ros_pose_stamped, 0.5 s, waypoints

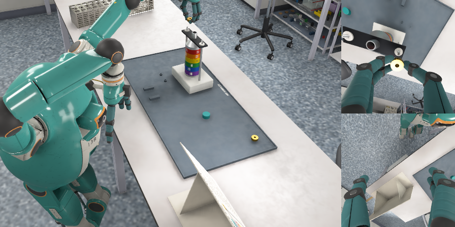R 319 -191 367, 0 0 -100, 1 100 0, 126, tips 0 -75 146, 12 74 147, -12 74 147. L 405 617 312, -1 -2 -100, -80 60 0, 18, tips 0 18 144, 12 -17 146, -12 -18 146. Base. Camera 630 -973 1108, -14 74 -65, 98 20 1
right_pose: {position: {x: 0.3194, y: -0.1912, z: 0.3668}, orientation: {x: 0.003, y: 1.000, z: 0.000, w: 0.002}}
right_gripper: {position: 0.1261}
right_thumb: {thumb_x: 0.0000, thumb_y: -0.0749, thumb_z: 0.1456}
right_index: {index_x: 0.0115, index_y: 0.0736, index_z: 0.1467}
right_middle: {middle_x: -0.0115, middle_y: 0.0736, middle_z: 0.1467}
left_pose: {position: {x: 0.4055, y: 0.6166, z: 0.3122}, orientation: {x: 0.445, y: -0.896, z: 0.006, w: 0.009}}
left_gripper: {position: 0.0185}
left_thumb: {thumb_x: 0.0000, thumb_y: 0.0182, thumb_z: 0.1445}
left_index: {index_x: 0.0115, index_y: -0.0169, index_z: 0.1465}
left_middle: {middle_x: -0.0115, middle_y: -0.0179, middle_z: 0.1463}
base: {forward: 0.0000, left: 0.0000, turn_left: 0.000}

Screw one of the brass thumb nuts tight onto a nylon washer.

right_pose: {position: {x: 0.3192, y: -0.1914, z: 0.3668}, orientation: {x: 0.003, y: 1.000, z: 0.000, w: 0.002}}
left_pose: {position: {x: 0.4061, y: 0.6189, z: 0.3107}, orientation: {x: 0.450, y: -0.893, z: 0.003, w: 0.005}}
left_gripper: {position: 0.0036}
left_thumb: {thumb_x: 0.0000, thumb_y: 0.0083, thumb_z: 0.1404}
left_index: {index_x: 0.0115, index_y: -0.0059, index_z: 0.1425}
left_middle: {middle_x: -0.0115, middle_y: -0.0109, middle_z: 0.1443}
base: {forward: 0.0000, left: -0.0001, turn_left: 0.000}
